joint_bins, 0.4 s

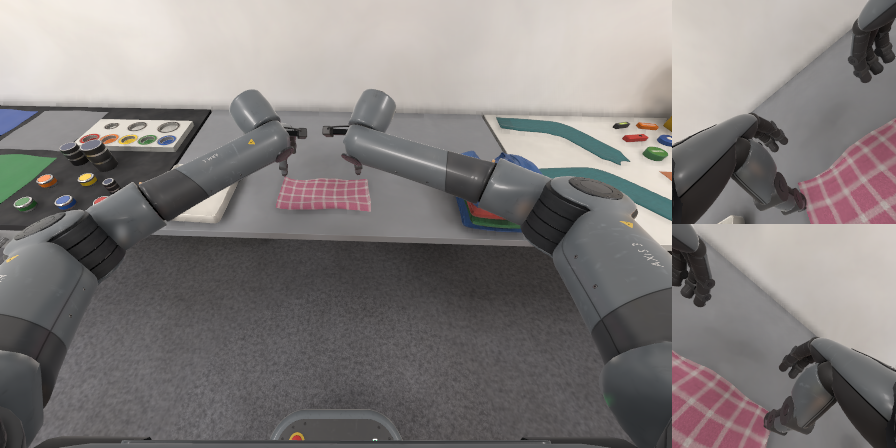R joints 69 35 -68 79 41 -67 66, 731 -59 847, 5 -1 -100, 100 -3 5, 61, tips 17 8 124, 27 85 125, 6 85 125, -16 86 121. L joints 57 41 -54 83 39 -65 51, 733 134 846, 6 -1 -100, -100 4 -6, 72, tips 17 -3 124, 28 -91 125, 6 -91 125, -17 -91 121. Torso joints 544. Base. Head 0 50. Camera 127 0 1295, 64 0 -77, 0 -100 0

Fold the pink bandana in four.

126 133 129 136 126 127 129 164 128 128 128 128 128 128 128 128 128 128 128 128 128 129 128 130 131 130 122 199 128 128 128 128 128 128 128 127 128 128 128 128 128 128 128 128 128 128
